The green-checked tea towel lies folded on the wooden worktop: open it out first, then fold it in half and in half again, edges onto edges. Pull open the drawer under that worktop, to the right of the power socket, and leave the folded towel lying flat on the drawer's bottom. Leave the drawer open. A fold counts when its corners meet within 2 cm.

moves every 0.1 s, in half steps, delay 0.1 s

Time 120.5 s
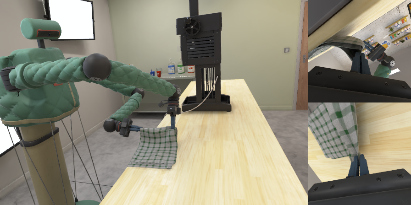C515 R515619532488593466529536589005e432512473 L469620544595509469528431567003e452590677

R512548542490498502500 L511546540484498505500e478512542
R511538535491500500500 L507536533486498506500e481508535
R510536537492500503500 L507536533486500506500e481508535
R511534535492500503500 L508532531485500503500e483506532
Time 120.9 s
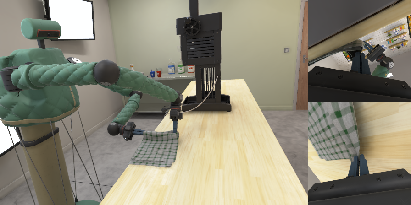C515 R518630541486591460528542586005e438521487 L472629552595509469530440574003e447593686

R509534534493500501500 L508532531486498504500
R506520519494498499500 L504516518492498503500
hold
hold
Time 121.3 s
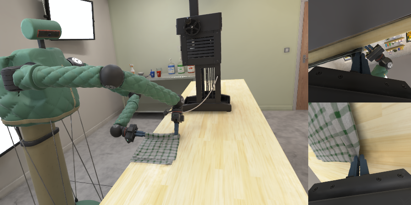C515 R520636547485588455527547584005e440527498 L474635558595509469531447579003e444594692

L496498495
hold
hold
hold
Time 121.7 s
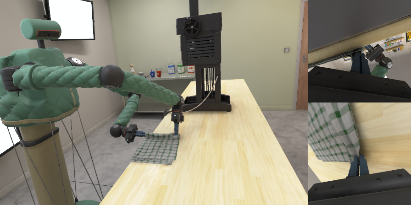C515 R520636547485588456527547584005e441527499 L474635558595509469530447579003e444594693

R492468480505500498500 L491472479511502497500
R486438459511500497500 L484444462522502493500e530480464
R482422441514502494500 L481428450527502492500e538472450
R478424439514502496500 L479426446527502492500e537472447
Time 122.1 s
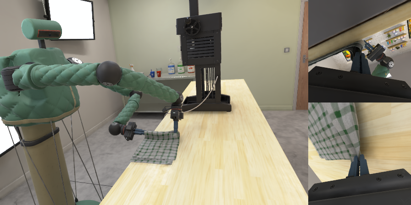C515 R518629542487590459528543586005e439522492 L472628554595509469530439574003e446592689

R477422436514500496500 L479424441525502491500e537474443
R477422436514500496500 L475424440523502492500e536476435
R476422433514500496500 L477424436523502492500e534476427
R474422430514500496500 L475422432522502493500e533474420
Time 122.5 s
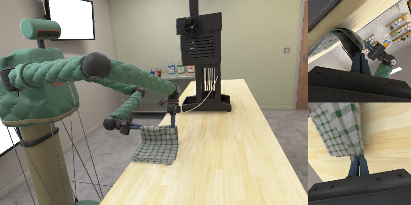C515 R514614529490594468529533590005e432511473 L468613542595509469527426561003e454587677

R474420425514500496500 L472422429522502493500e533472416
R471420422514500496500 L473422427520502492500e530470412
R472420424514500496500 L473424427520502492500e528466413
R472420424514500496500 L472424429520502492500e526464412
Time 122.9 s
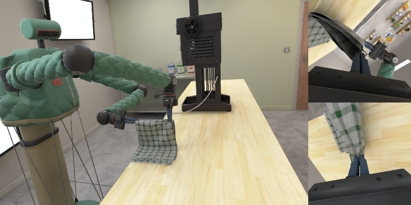C515 R509599514493597477530524592005e421502454 L464598527595509469524416549003e460582661

R473422427514500496500 L473424431520502492500e522462415
R475424432514500496500 L475428435519502494500e519460417
R475426435514500496500 L476430438519502494500e515458420
R477436440512500495500 L477440445516502495500e510464430
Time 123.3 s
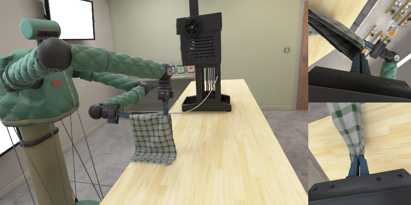C515 R504584499495599487531514594005e407496438 L459583512595509469521409536003e465574642

R480444449511500497500 L480446451514500494500e508468438
R480448451511500497500 L481450454512502495500e504468441
R480452453508500497500 L482454457512502495500e504468446
R481452454508500497500 L482456457512502495500
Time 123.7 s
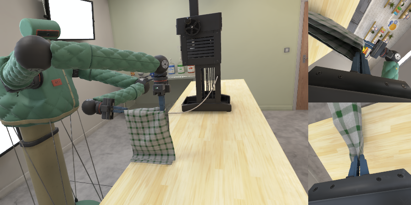C515 R501573488498600495531506595005e396493428 L456573501595509469517405526003e467566627

R481454454508500497500 L480456456514500496500
R484456458509500496500 L483458459511500497500
R489470474 L488472476508500497500
R495486493 L494488495
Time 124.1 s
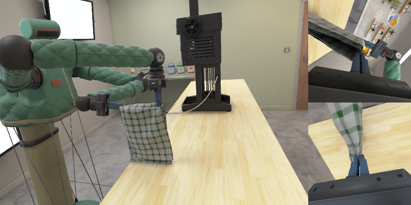C515 R497565478500600501531499595005e386492420 L452565492595509470515403518003e467560615

hold
R501496507
hold
hold
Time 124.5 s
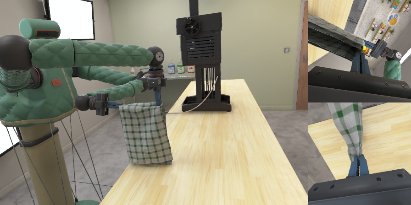C515 R498564478500600500531500595005e385492419 L452564492595509470515403517003e467559614

R496496500
hold
hold
hold
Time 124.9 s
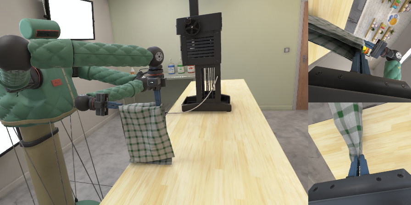C515 R497564477500600501531499595005e385492419 L452564491595509470515403517003e467559614

hold
hold
hold
hold
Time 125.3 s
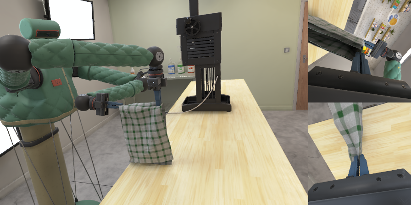C515 R497564478500600500531500595005e385492419 L452564492595509470515403517003e467559614

hold
hold
R498494504
hold
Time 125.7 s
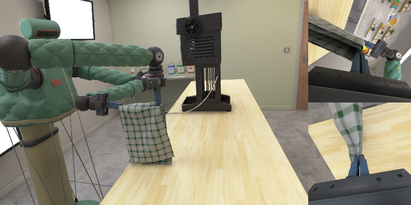C515 R497564477500600501531499595005e385492419 L452565492595509470515403517003e467559614

hold
hold
hold
hold
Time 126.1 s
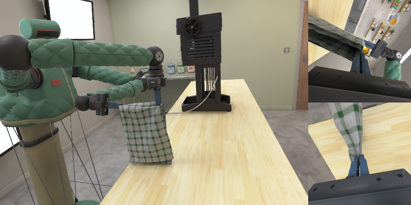C515 R497564477500600501531499595005e385492419 L452564492595509470515403517003e467559614

hold
hold
hold
hold
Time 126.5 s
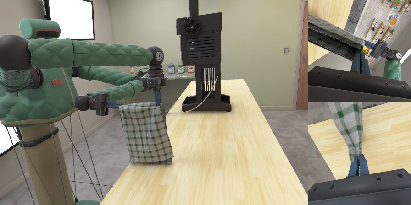C515 R497564477500600501531499595005e385492419 L452564492595509470515403517003e467559614

hold
hold
R490492506 L489492508
R484488509 L483486511
R478486511 L479482514e502494501
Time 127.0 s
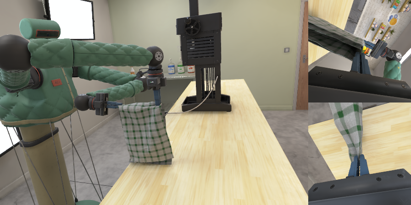C515 R496564478500600501531499595005e385492419 L451564492595509470515403517003e467559614

R479488509 L480482512e502496501
R487492507 L486488509e503498504
hold
hold
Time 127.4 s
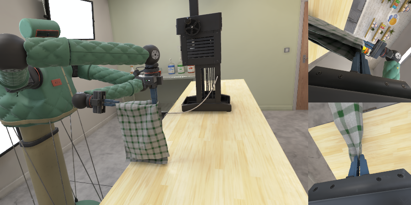C515 R493562479500600501531499595005e382491418 L448562494595509470515403517003e467558613

hold
R498496504
hold
L494494503
